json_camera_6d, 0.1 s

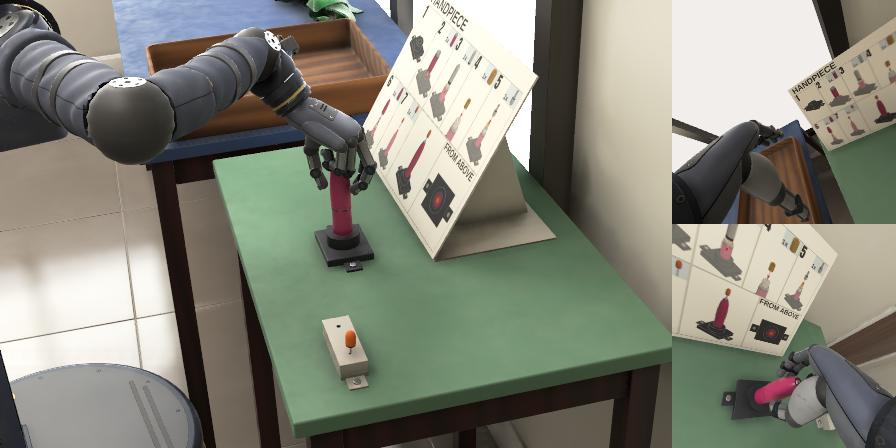R 5 -61 1502, 5 86 51, 97 7 -22, 34, tips 14 22 124, 24 71 126, 6 71 125, -10 40 62, -22 40 55. L -95 -424 1692, 6 86 51, -92 24 -31, 96, tips 15 12 123, 21 -106 124, 4 -106 125, -13 -107 122, -28 -104 102. Base. Camera 822, -6 -86 -51
{"right": {"position": [0.005, -0.061, 1.502], "rotation": [0.226, -0.503, 0.834, 0.973, 0.072, -0.220], "gripper": 0.034, "thumb": [0.014, 0.022, 0.124], "index": [0.024, 0.071, 0.126], "middle": [0.006, 0.071, 0.125], "ring": [-0.010, 0.040, 0.062], "little": [-0.022, 0.040, 0.055]}, "left": {"position": [-0.095, -0.424, 1.692], "rotation": [0.393, 0.448, -0.803, -0.918, 0.244, -0.313], "gripper": 0.096, "thumb": [0.015, 0.012, 0.123], "index": [0.021, -0.106, 0.124], "middle": [0.004, -0.106, 0.125], "ring": [-0.013, -0.107, 0.122], "little": [-0.028, -0.104, 0.102]}, "base": [0.000, 0.000, 0.000]}

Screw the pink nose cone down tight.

{"right": {"position": [0.005, -0.061, 1.501], "rotation": [-0.190, -0.494, 0.849, 0.980, -0.143, 0.136], "gripper": 0.034, "thumb": [0.015, 0.023, 0.124], "index": [0.024, 0.071, 0.126], "middle": [0.006, 0.070, 0.125], "ring": [-0.010, 0.041, 0.064], "little": [-0.022, 0.039, 0.057]}, "left": {"position": [-0.095, -0.424, 1.692], "rotation": [0.393, 0.448, -0.803, -0.918, 0.244, -0.313], "gripper": 0.096, "thumb": [0.015, 0.012, 0.123], "index": [0.021, -0.106, 0.124], "middle": [0.004, -0.106, 0.125], "ring": [-0.013, -0.107, 0.122], "little": [-0.028, -0.104, 0.102]}, "base": [0.000, 0.000, 0.000]}
